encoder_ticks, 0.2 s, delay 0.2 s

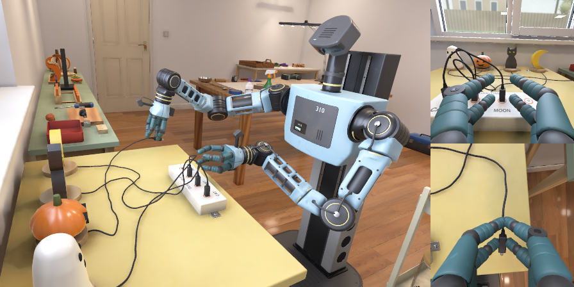R joints 65 38 -37 80 53 -106 116, 604 -306 825, 27 -1 -96, -8 -100 -1, 0, tips 19 -1 130, 19 7 133, -19 11 130, -19 -11 130. L joints 29 9 -66 111 -55 -76 159, 522 -25 835, 100 0 4, 0 -100 2, 22, tips 18 19 131, 19 -19 131, -19 -19 131, -19 19 131. Torso joints 482. Base. Camera 871 679 1187, -45 -82 -35, -89 46 7
2792,2479,1630,2955,2650,842,3365,0,19,-1,130,19,7,133,-19,11,130,-19,-11,130,2376,2149,1299,3309,1427,1183,3857,22,18,19,131,19,-19,131,-19,-19,131,-19,19,131,482,0,0,2048

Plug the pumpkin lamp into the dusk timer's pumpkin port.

2731,2511,1645,3102,2617,893,3433,0,18,35,98,19,-43,74,-19,-36,82,-19,37,82,2361,2220,1367,3429,1543,1163,3773,22,18,18,131,19,-20,131,-19,-20,131,-19,20,131,482,0,0,2048
